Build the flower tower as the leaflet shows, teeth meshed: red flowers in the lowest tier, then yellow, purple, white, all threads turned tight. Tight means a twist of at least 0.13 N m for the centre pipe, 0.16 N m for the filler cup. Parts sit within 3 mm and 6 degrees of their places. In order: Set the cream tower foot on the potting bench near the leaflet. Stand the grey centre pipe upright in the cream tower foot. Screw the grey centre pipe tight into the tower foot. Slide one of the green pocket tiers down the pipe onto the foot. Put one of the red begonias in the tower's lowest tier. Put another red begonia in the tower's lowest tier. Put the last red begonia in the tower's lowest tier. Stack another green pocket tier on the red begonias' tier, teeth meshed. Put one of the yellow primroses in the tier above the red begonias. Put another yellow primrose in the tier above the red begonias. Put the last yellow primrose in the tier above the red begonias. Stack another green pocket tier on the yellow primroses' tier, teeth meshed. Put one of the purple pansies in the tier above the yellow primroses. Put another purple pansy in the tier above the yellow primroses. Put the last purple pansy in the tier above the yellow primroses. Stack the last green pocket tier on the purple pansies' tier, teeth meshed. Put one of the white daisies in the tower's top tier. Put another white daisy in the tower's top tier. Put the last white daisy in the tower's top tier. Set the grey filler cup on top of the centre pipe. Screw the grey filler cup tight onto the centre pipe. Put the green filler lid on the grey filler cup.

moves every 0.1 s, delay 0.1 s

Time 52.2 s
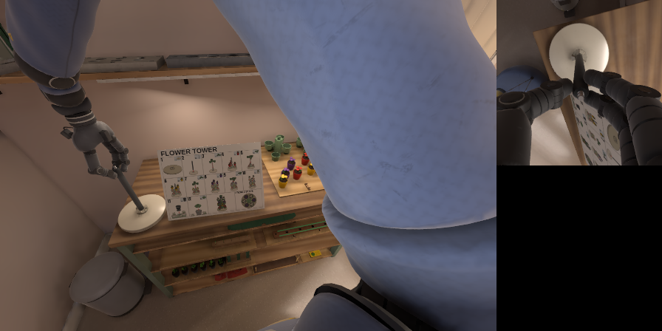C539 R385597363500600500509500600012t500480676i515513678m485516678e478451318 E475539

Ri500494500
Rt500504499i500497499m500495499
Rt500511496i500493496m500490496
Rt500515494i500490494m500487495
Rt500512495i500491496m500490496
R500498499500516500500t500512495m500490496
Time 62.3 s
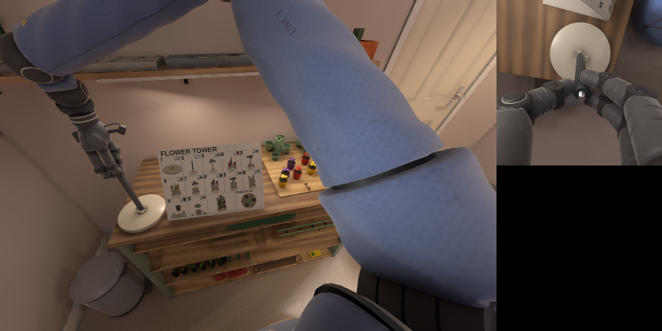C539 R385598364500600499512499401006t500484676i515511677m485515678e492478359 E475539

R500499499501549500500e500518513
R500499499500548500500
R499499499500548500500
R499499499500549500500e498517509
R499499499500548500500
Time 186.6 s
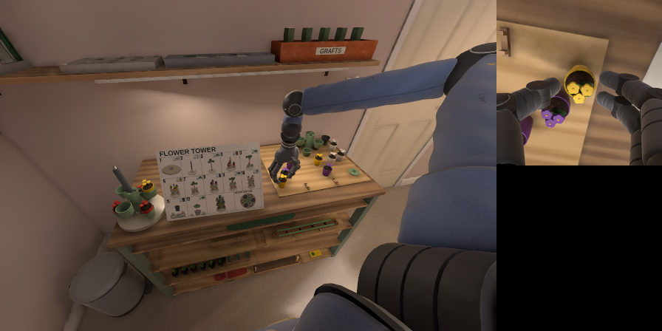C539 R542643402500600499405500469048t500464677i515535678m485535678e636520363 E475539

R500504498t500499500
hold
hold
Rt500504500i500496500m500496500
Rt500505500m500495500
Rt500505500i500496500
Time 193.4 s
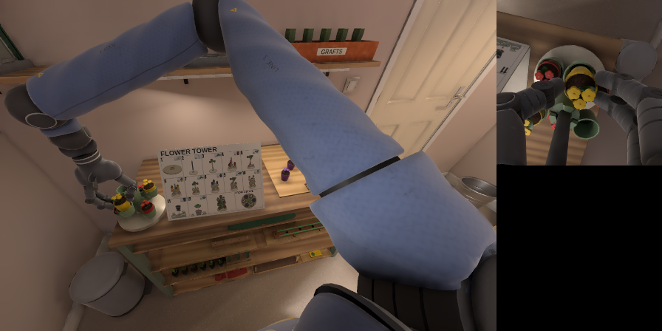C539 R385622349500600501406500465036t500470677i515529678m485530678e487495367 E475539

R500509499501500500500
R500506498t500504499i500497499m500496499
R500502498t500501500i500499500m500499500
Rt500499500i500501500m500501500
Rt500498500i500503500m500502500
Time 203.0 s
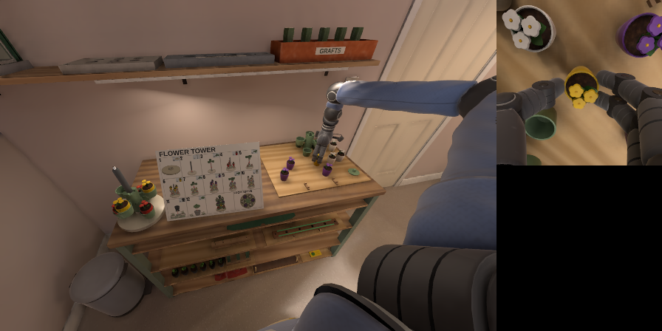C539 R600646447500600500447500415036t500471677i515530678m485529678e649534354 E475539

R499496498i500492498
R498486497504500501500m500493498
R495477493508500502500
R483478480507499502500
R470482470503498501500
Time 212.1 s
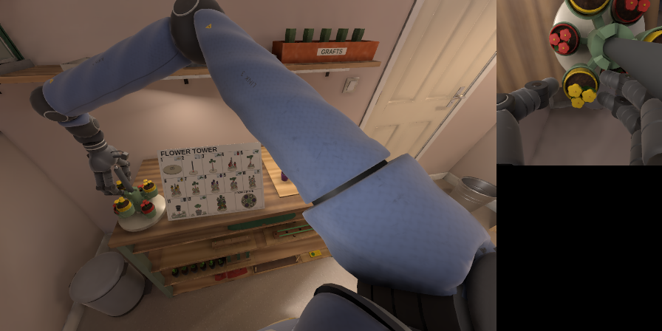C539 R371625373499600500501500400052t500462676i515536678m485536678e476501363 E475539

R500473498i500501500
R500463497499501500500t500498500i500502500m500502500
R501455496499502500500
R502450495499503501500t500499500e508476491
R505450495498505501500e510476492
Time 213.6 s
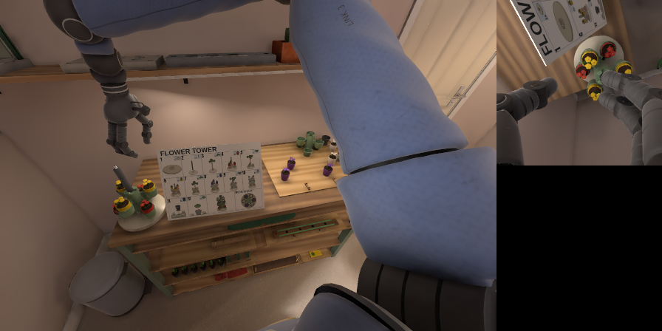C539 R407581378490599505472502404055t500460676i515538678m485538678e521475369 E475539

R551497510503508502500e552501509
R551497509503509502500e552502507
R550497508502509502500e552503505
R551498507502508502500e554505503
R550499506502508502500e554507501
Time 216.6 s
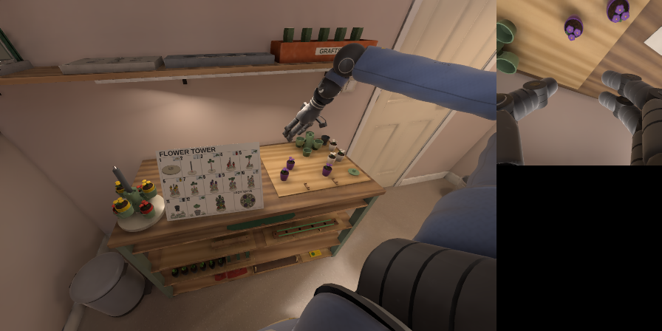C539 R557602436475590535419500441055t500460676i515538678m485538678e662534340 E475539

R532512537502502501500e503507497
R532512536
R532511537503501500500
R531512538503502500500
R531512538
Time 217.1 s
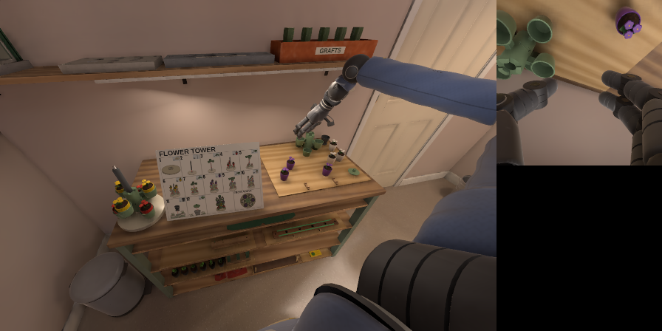C539 R575610458474589537418500443055t500460676i515538678m485538678e662537339 E475539

R531512537502502500500e494499508
R531512537503502501500e493498509
R528509534e492498510
R525509530502501500500e491499511
R517505522502501500500e493502509
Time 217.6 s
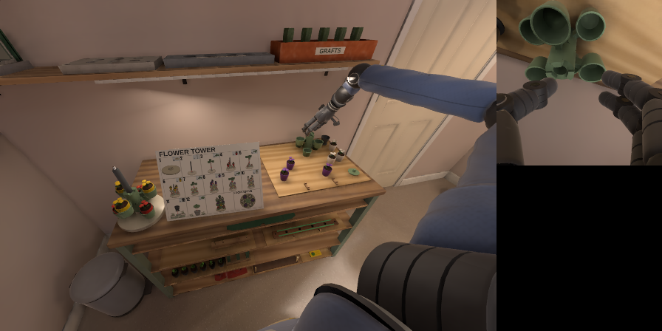C539 R593619478474588539417499445055t500460676i515538678m485538678e659537343 E475539

R509502513502501500500e495505507
R503498505e498504503
R500497501e498503503
Re497501504
hold
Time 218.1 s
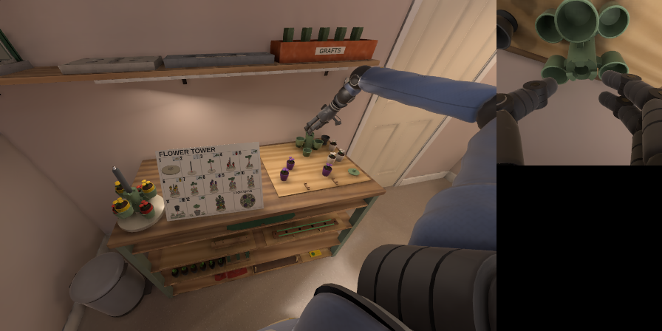C539 R597620484474588540416500446055t500460676i515538678m485538678e657538346 E475539

R498498499
R498502499
R499507499i500499500m500499500
R499514499t500503500i500497500m500497500
R498518499500499500500t500502500i500498500m500498500
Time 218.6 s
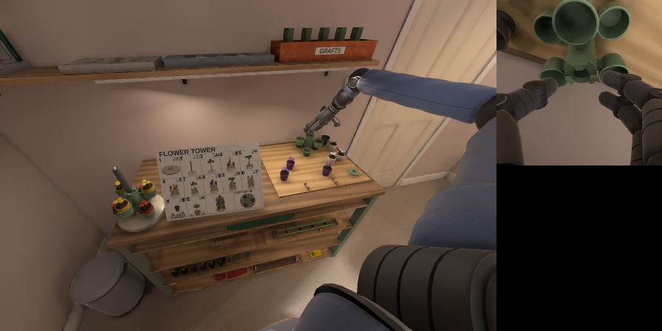C539 R596623484474588541416500446055t500460676i515538678m485538678e657539346 E475539

R498517499t500503499i500497499m500497499
R499512499t500500501i500501500m500501500
R499508499t500500501i500501500m500501500
R499503499
R499500498
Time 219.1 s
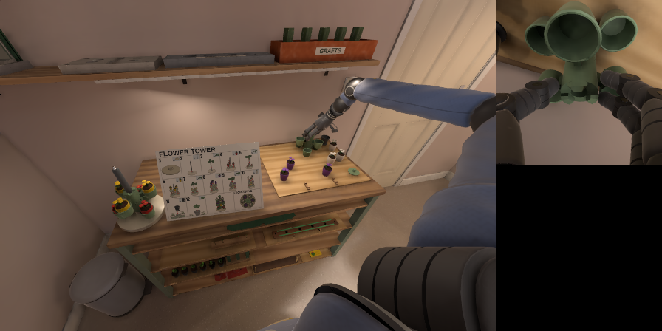C539 R596632484474588540416500445052t500462677i515536678m485536678e656541347 E475539

hold
Rt500506499i500495500m500495500
R500498499
Rt500506500i500495500m500495500
Rt500499500i500495500m500500499
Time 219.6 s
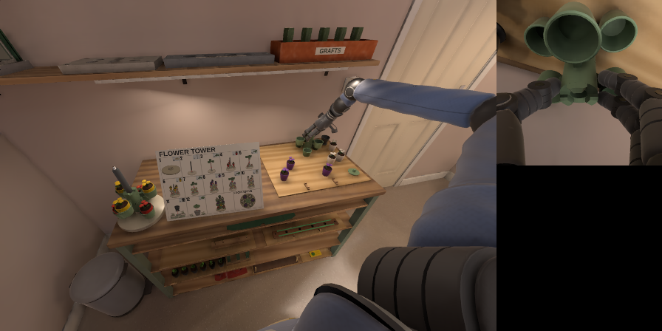C539 R596632484474588540416500445045t500466677i515532678m485535678e657541347 E475539

Rt500499500i500495500
Ri500495500
Rt500503499i500499499m500499500
Rt500507498i500498499m500496500
Rt500510497i500495498m500494499
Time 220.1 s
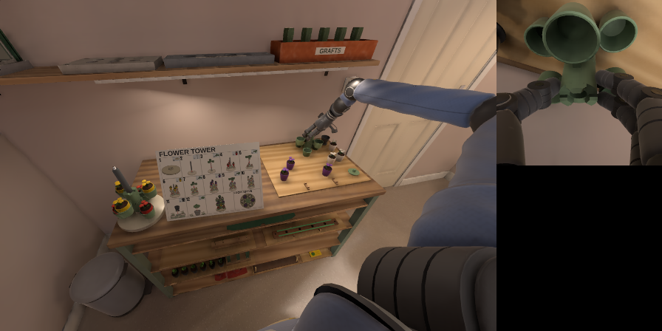C539 R596632484474588540416500445044t500466677i515529678m485534677e657541347 E475539

Rt500509498i500493498m500494499
Ri500492498
hold
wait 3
R499497499
hold
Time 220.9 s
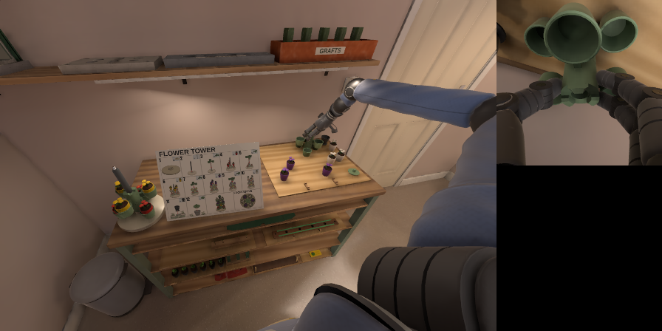C539 R596632484474588540416500445040t500468676i515530678m485531677e656541347 E475539

R499497498
hold
hold
R499491499
R498484497
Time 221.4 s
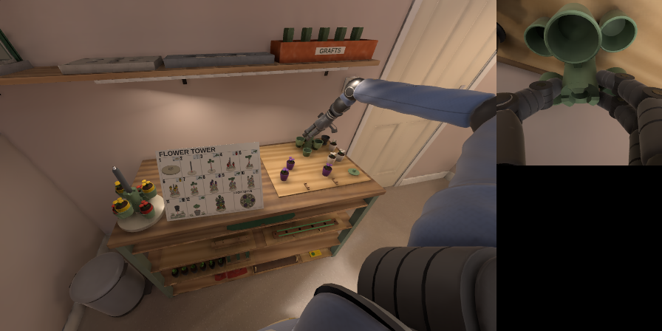C539 R596631484474588540416500445040t500468676i515530678m485531677e656541347 E475539

R493479488
R487477477499499500500
R480480466498498500500
R474482459498498500500
R472484455497498500500
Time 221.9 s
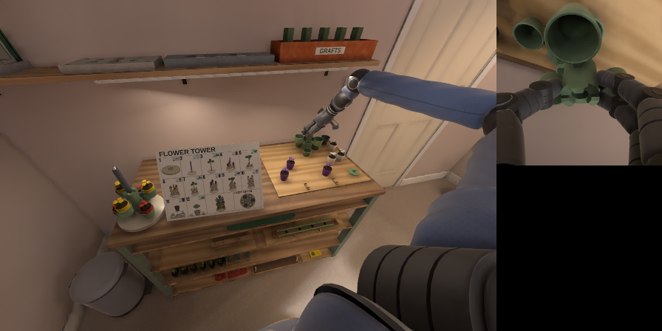C539 R589621473473588539417500444040t500468676i515530678m485531677e660541342 E475539

R472485454497498500500
R471484454497498500500
R472484454497498501500
R472484455497498501500
R472484454496498500500
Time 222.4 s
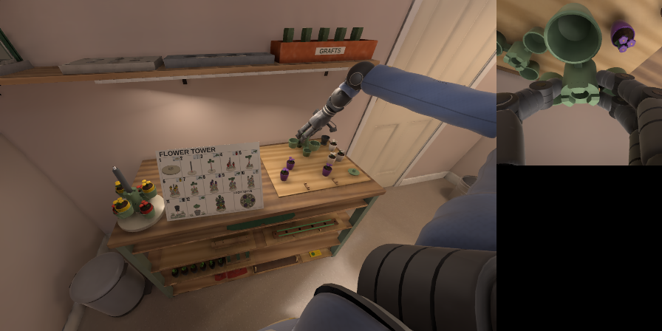C539 R574613448472589535419498442040t500468676i515530678m485531677e666545335 E475539

R471484455496497500500e503498496
R471484455e502497496
R472484454497498501500e500496497
R473485454496498500500e500497500
R471484455496498500500e499495502
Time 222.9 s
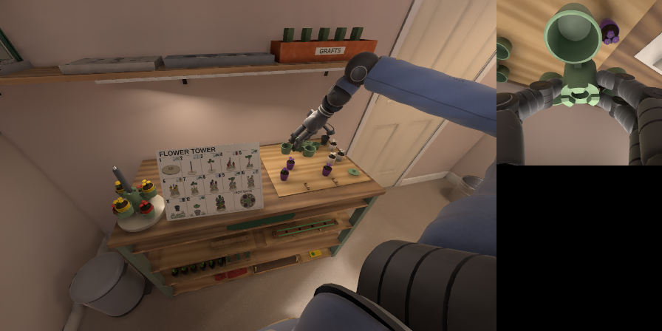C539 R557604421471591530421495439040t500468676i515530678m485531677e668544333 E475539

R471484455496497501500
R471483454
R471484454497498500500
R470484456496497500500
R469484459
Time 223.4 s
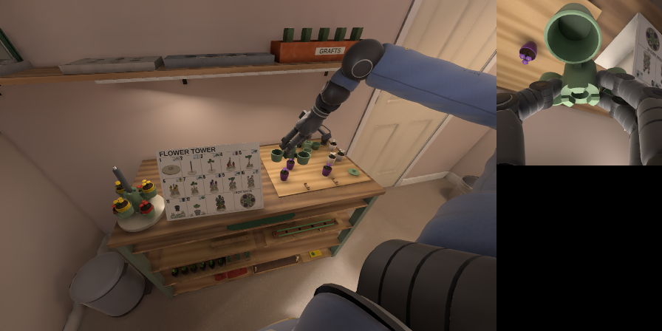C539 R542596397470592525423492436040t500468676i515530678m485531677e665538336 E475539

R466483462497498500500e488480513
R463483466497497501500e484475514
R460483472e481473516
R458483476498498501500e476470519
R454483481498497501500e471469522
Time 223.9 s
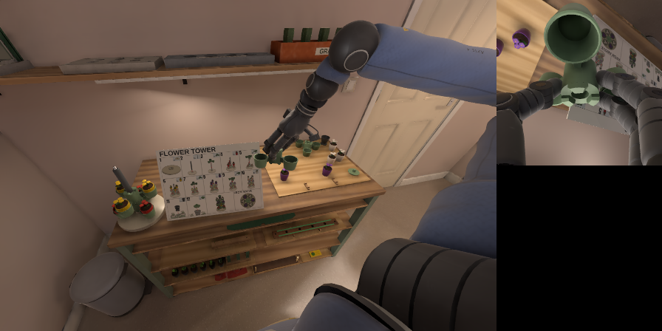C539 R522588380469592522425490434040t500468676i515530678m485531677e654522346 E475539

R451483485e466468524
R449482489499498501500e461468524
R448482491499497501500e460468522
R448482492500497501500e459471520
R448482492500498501500e458474519
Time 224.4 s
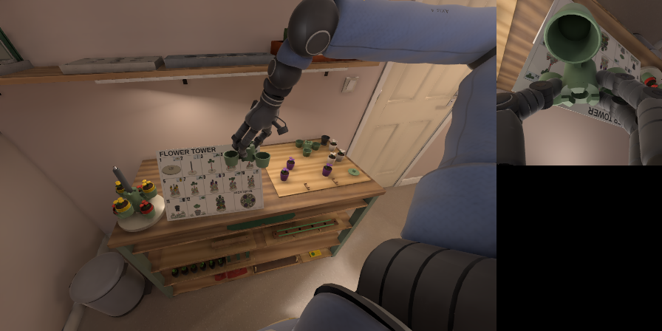C539 R498580375468593520428490431040t500468676i515530678m485531677e635504357 E475539

R447484492500498501500e456475518
R446486493500497502500e456478516
R447488493e456482515
R447488493500498501500e454484515
R447490494500497501500e453486513
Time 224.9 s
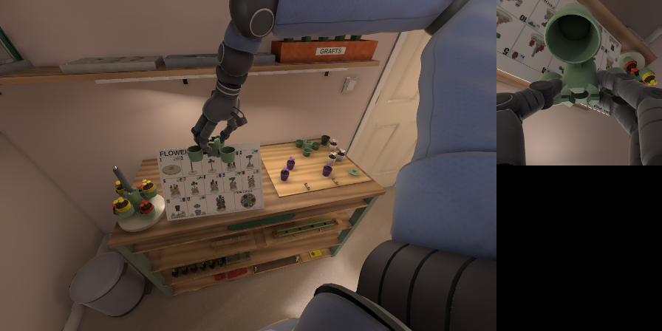C539 R466572371466592518431489429040t500468676i515530678m485531677e601486369 E475539

R446491494e453487511
R447492494500498502500e453490509
R446493494501498502500e453492508
R447494495501498501500e453493507
R447495495501497501500e452495505
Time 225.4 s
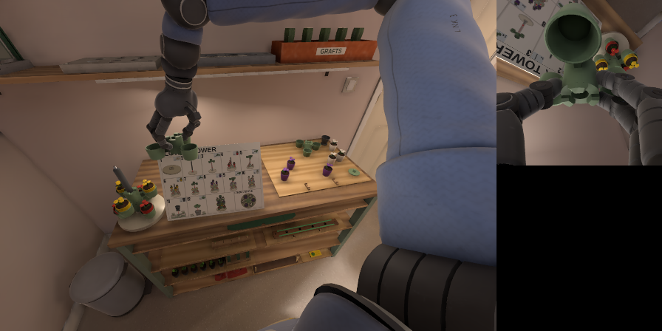C539 R439569369465592517434488426040t500468676i515530678m485531677e578479373 E475539

R447497497502498501500e452496504
R448500501503498501500e453498503
R450505505506498502500e453500502
R451511509508499502500e452502501
R456514511508500501500e455504500
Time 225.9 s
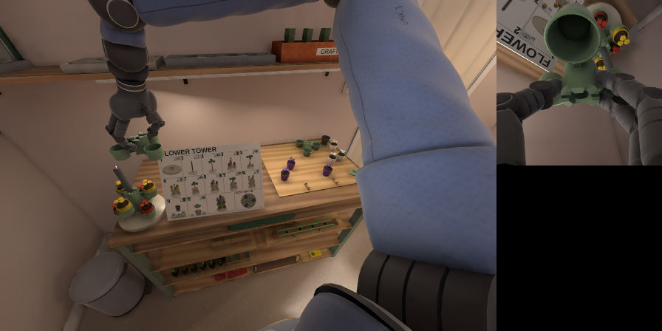C539 R408572371464591522437493423040t500468676i515530678m485531677e544476373 E475539

R461514512509500501500e459506499
R472510509507499501500e472506500
R483505505505499501500e484504500
R493500502
hold
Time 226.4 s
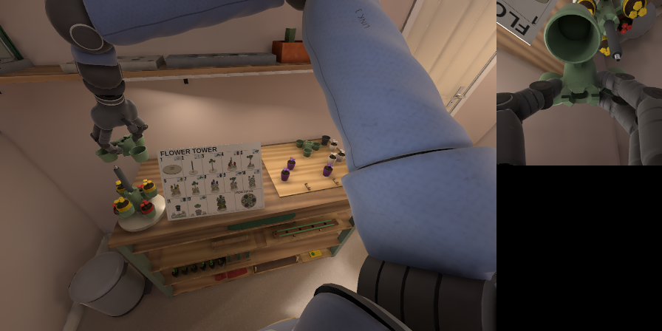C539 R395577376463588530437500422040t500468676i515530678m485531677e530477372 E475539

hold
hold
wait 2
R500500498
Rt500507499i500491498m500495499
hold
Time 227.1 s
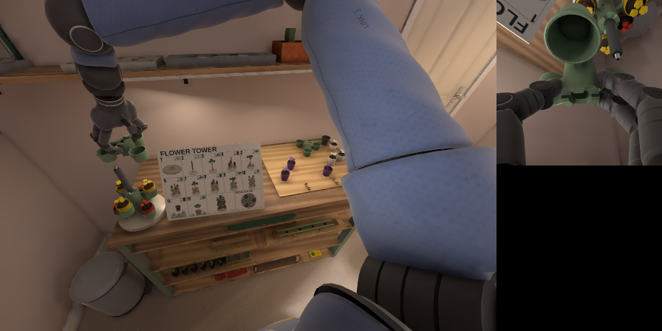C539 R395577376463588530437500422040t500468676i515530678m485531677e530477372 E475539

hold
hold
R496499495500501500500
R492500490t500506498i500493498m500497499
R486501482499501499500t500506499i500494499
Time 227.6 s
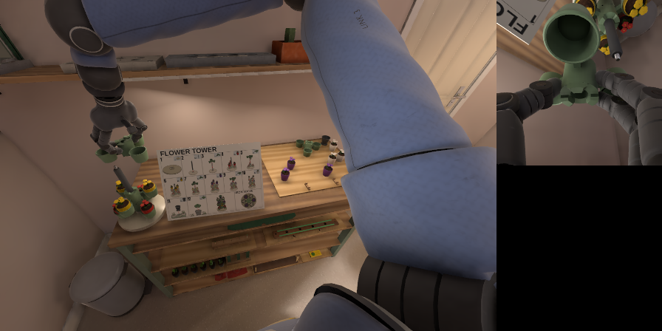C539 R394577375463588531437500422039t500468677i515529678m485530677e529477372 E475539

R481502476498501498500m500498500
R481504477499501498500e473499493
R485506481499501499500e478500494
R491507488t500505499
R497510495
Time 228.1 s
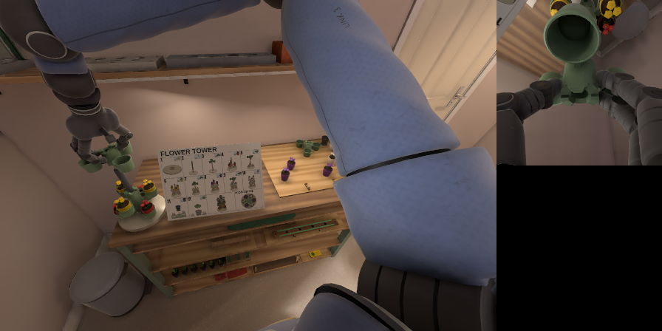C539 R386580365465589529435500424040t500468677i515529678m485531678e516476369 E475539

R499512498
R499514498
R499520498
R499527498
R500534498e491519508
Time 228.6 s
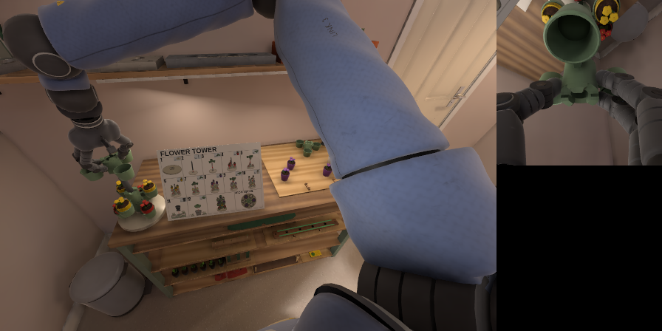C539 R385588364465589529435500424040t500468677i515529678m485531678e513481371 E475539

R499538499e490521508
R499537499e491523510
R499532499
R499522499
R499515499
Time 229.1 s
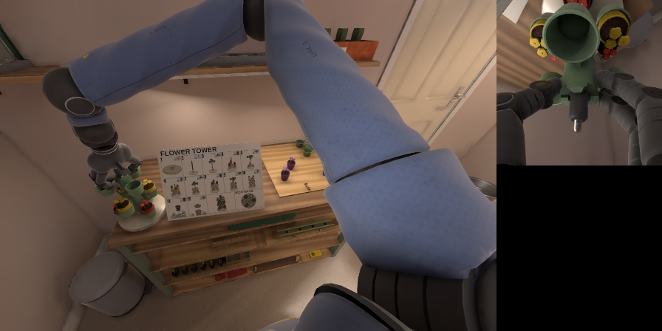C539 R385609364466589529435500424040t500467677i515529678m485531678e508493376 E475539

R499508498
R499505499t500504499i500496499m500499499
Rt500501500i500499500m500499500
R499498499t500499500i500501500m500501500
Rt500498500i500502500m500502500
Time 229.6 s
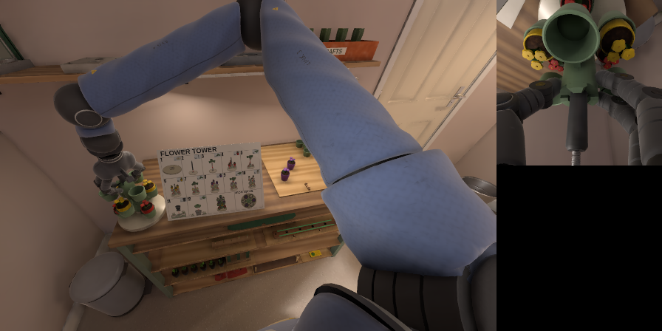C539 R385613364465589529435499424041t500467677i515529678m485531677e507495377 E475539

Rt500497500i500504500m500504500
Rt500496500i500505500m500505500
Ri500505500
Rm500503501
hold
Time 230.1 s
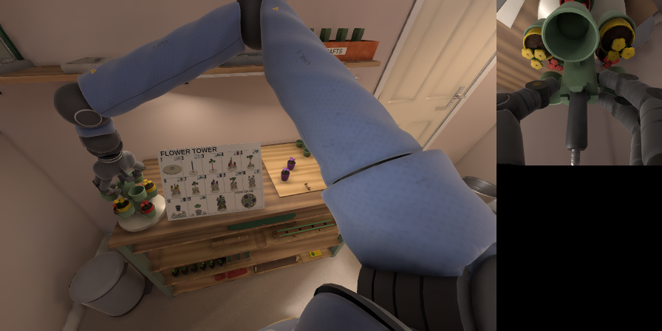C539 R385613364465589529435499424051t500462677i515536678m485536678e507495377 E475539

R500495499i500502500
R500487499t500499499m500501500
R505480494e506487495
R515476485
R528477480498501499500
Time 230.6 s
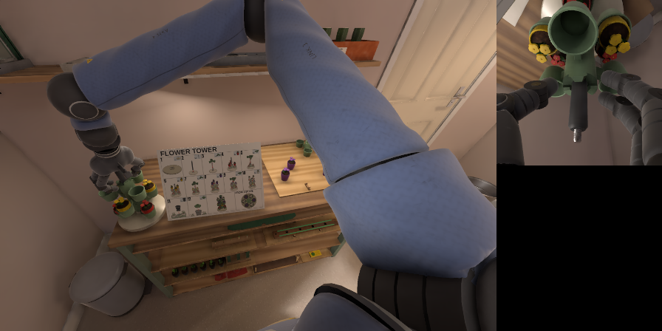C539 R388605361465589529435499424054t500461676i515537678m485537678e511489375 E475539

R539482482495501497500
R546488488493502496500e539493507
R549492494492502496500e544497508
R550496500494502496500e548502510
R551499506496502498500e551505510
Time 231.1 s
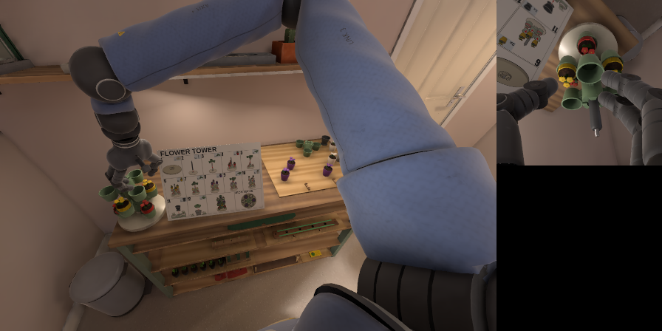C539 R413599356470593521433495426054t500461676i515537678m485538678e533485378 E475539

R551501509498502499500e554506509
R551501510499502499500e554507506
R551502510499502499500e555509504
R551502510499502499500e558510503
R551501511499502500500e559511499
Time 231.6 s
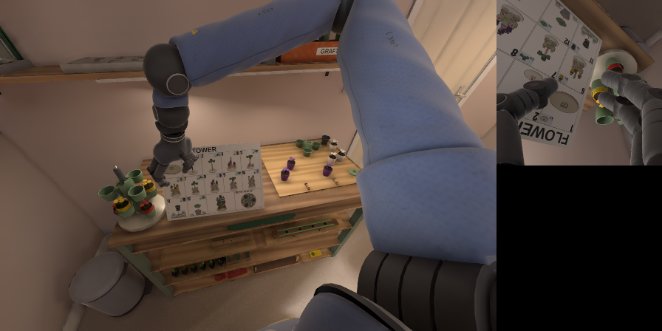C539 R439600362471594519431493428054t500461676i515537678m485538678e557487380 E475539

R550501511499502500500e560512496
R550501512
R551500513500502499500
R550499512500502499500e560517488
R549499513499502500500e562517483
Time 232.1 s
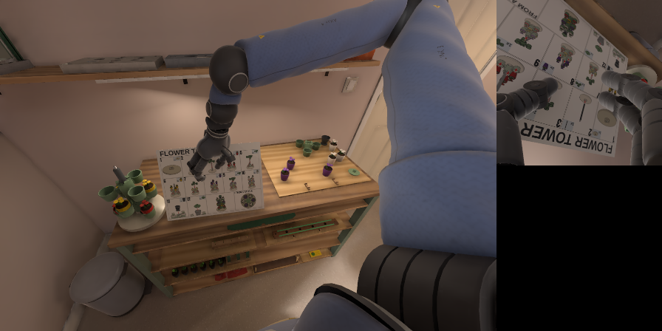C539 R470601370470594519428492431054t500461676i515537678m485538678e598496376 E475539

R549499514499502500500
R550498515500502500500
R549498515500502499500
R548498516500502499500e553524474
R549498517500502500500e552527470
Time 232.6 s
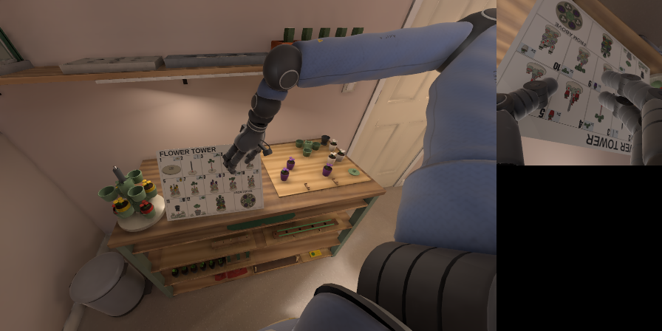C539 R498601379470593520426490433054t500461676i515537678m485538678e630509363 E475539

R549498516499502500500e550532470
R549499516500502500500e546533469
R548502516500502500500
R547504517
R547507518501502499500
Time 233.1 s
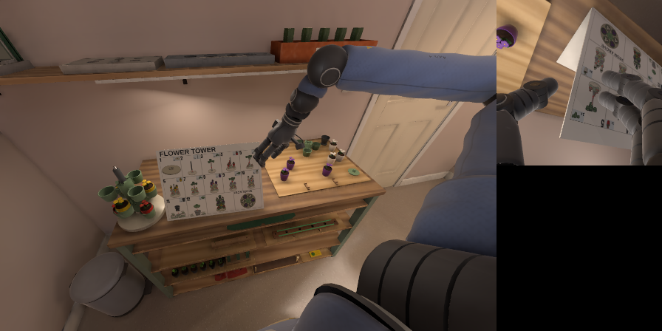C539 R522602388469593519425488435054t500461676i515537678m485538678e651523350 E475539

R546509518502502500500
R546512518
R544514518502501500500
R543516519502501500500
R544518519502501500500
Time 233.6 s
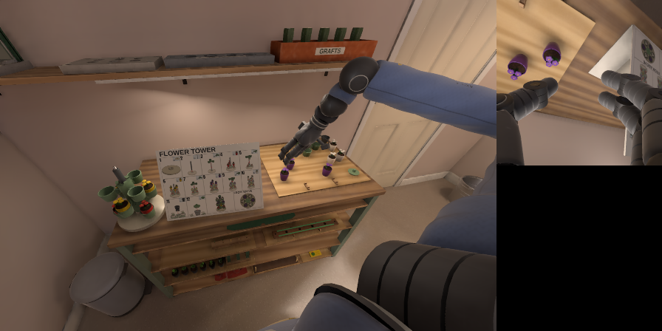C539 R548609399468592522424488436054t500461676i515537678m485538678e668544333 E475539

R544518519502501500500
R544518519502501501500
R543518519503501501500e513529471
R543518519503501500500e511527474
R544518520503501500500e509524476
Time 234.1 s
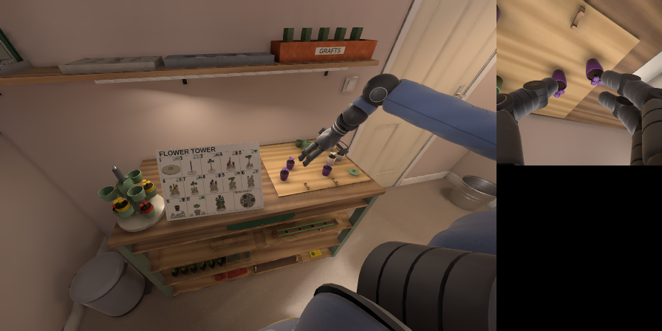C539 R572619410466591525423488437054t500461676i515537678m485538678e677559317 E475539

R544517519502501501500e508520477
R543518519502501501500e506517481
R542518518503501500500e505514483
R539516517503501500500e504511486
R530512513e503505490
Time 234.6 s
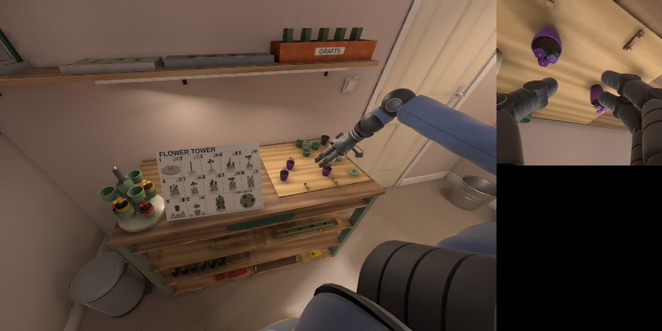C539 R597631422464589528423489437054t500461676i515537678m485538678e680569306 E475539

R519507508e502498495
R510502504501501500500e502495496
hold
hold
hold
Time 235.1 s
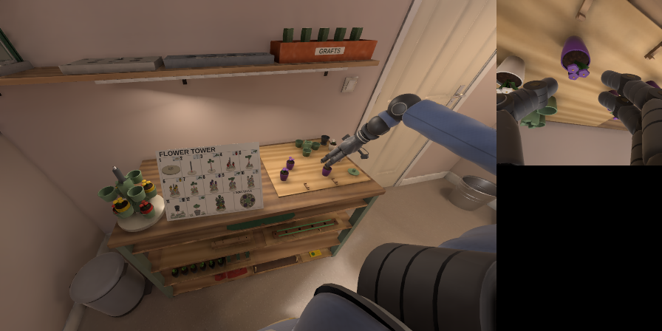C539 R604634425464588530423489437054t500461676i515537678m485538678e681569303 E475539

R500498499
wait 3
R499497499
hold
R500498499
hold
R500499499
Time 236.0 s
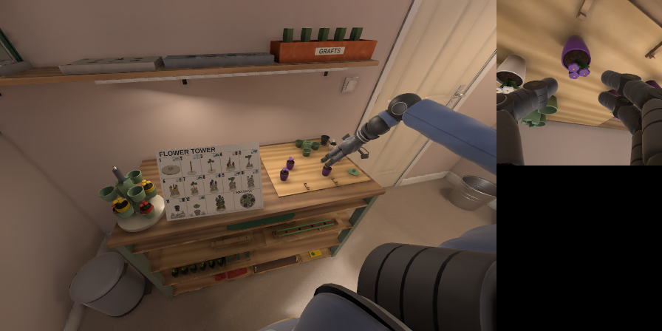C539 R605634426464588530423489438054t500461676i515537678m485538678e681569303 E475539

R499502499
R499507499t500503500i500498500m500497500
R500513499500499500500
R500517499i500498500m500498500
R500516499t500502500i500497500m500498500
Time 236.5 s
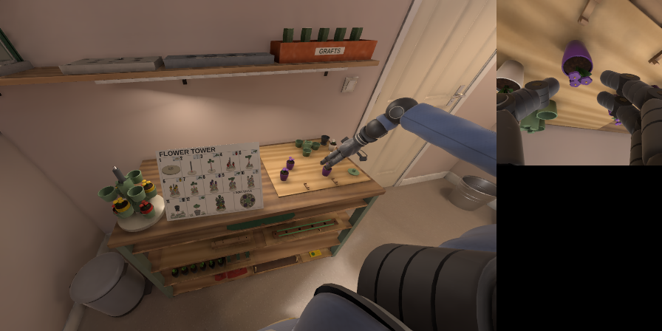C539 R605639426464588529423489437050t500463676i515536678m485535678e682569303 E475539

R500512499t500501500i500499500m500499500
R500508498m500500499
R499504498t500499500m500501500
hold
R499499499
